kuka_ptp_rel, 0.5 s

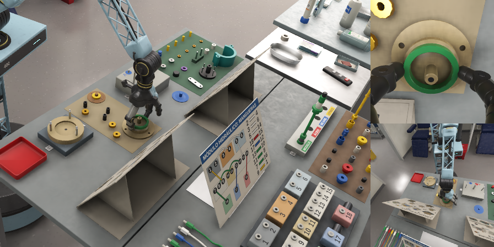R joints -9 39 -10 102 9 40 -81, 733 19 48, 0 0 -100, 25 97 0, 74, tips 0 -51 176, 30 94 176, 0 46 177, -30 95 177. Torso joints 499. Base. Camera 1143 -1217 1239, -13 73 -67, 93 33 18

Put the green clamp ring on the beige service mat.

PTP_REL {A1 -0.12, A2 -1.30, A3 -0.14, A4 -0.09, A5 -0.38, A6 1.34, A7 0.30}
GRIP(82.7)
SET_thumb({thumb_x 0.0, thumb_y -26.2, thumb_z 4.1})
SET_middle({middle_x 0.0, middle_y 35.0, middle_z 7.9})
